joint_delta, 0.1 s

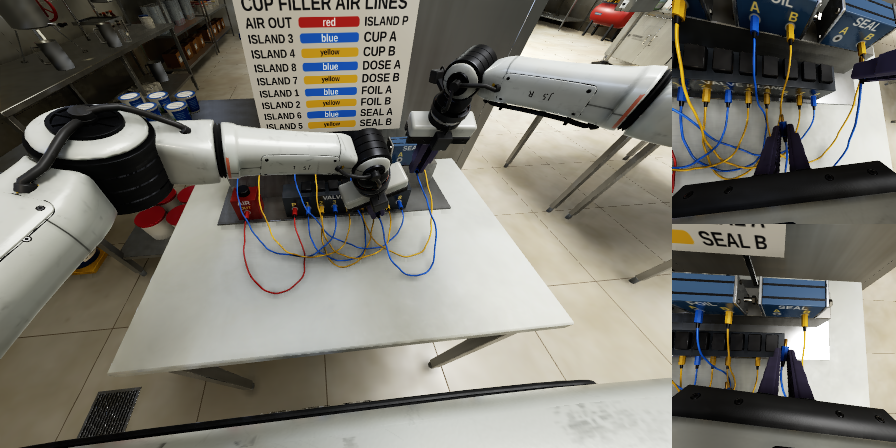R joints 100 40 -102 79 -96 72 -134, 632 -273 1003, 33 -4 -94, -11 -99 1, 12. L joints 93 -5 -105 73 -102 58 -86, 536 -151 940, 35 -26 -90, 12 -94 32, 12. Torso joints 404. Base. Head -5 50. Camera 147 -7 1368, 64 -6 -77, -9 -100 0

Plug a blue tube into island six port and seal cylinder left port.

R473460509426512472416488 L447482493412503439387488 B500500500
